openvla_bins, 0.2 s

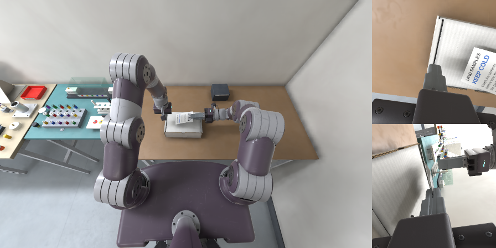R 42 -44 847, -99 7 16, -17 -50 -85, 0. L -127 -39 844, 0 50 87, 100 2 -1, 0. Base. Camera 849, 0 -49 -87

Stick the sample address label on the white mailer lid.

130 134 141 128 129 127 0 160 128 134 128 128 128 0 128 128 128
